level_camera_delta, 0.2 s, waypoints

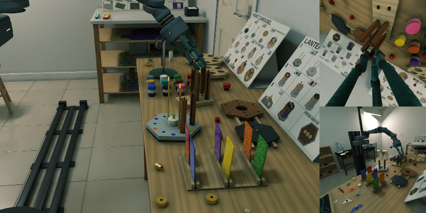R 161 392 1192, 62 75 -25, -68 67 30, 23. Base. Camera 1360, 0 43 90, 100 0 0

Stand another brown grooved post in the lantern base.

R479464509507507501495 B500500500
